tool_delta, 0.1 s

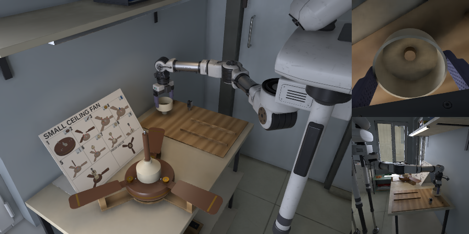R -81 745 1286, 0 100 1, 74 0 68, 93. Base. Camera 1624, -1 55 84, 100 2 0

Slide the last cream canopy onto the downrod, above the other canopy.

R500500500500500500487
